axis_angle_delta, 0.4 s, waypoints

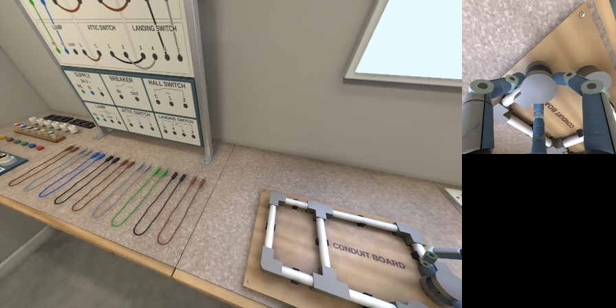R 228 -228 61, 0 0 -100, -20 98 0, 49, tips 0 -33 146, 28 16 146, -28 16 146. Base. Camera 87 224 483, 75 12 -65, 16 -99 0

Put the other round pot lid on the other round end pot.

position: -0.3 -0.2 -1.3; rotation: -0.01 0.10 -1.00 3.6; gripper: 3.5; thumb: 0.0 0.8 -0.2; index: -1.1 -0.6 -0.4; middle: 1.1 -0.6 -0.3
base: 0.0 0.0 0.0
